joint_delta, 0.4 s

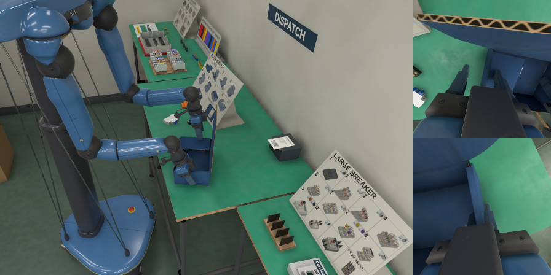R joints -16 0 93 -5 -71 13, 507 -115 25, 39 2 -92, 6 -100 0, 14. L joints -12 7 101 -3 -97 15, 511 134 103, 20 1 -98, 7 -100 1, 59. Torso joints 799. Base. Camera 639 -1104 1076, -6 78 -63, 99 11 4

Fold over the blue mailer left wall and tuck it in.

R498495498499519500495 L476496501487517521503 B500500500
